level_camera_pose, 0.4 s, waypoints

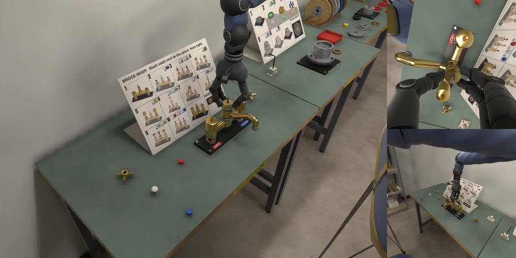R 126 692 878, -1 100 0, -89 -1 46, 29, tips 0 -26 176, 15 27 179, -15 23 178. Camera 844, 0 69 73, 100 0 0
R532673469499600500411499546029t500500500i500500500m500500500

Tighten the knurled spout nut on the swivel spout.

R531673469499600500410499543028t500499500i500501500m500501500
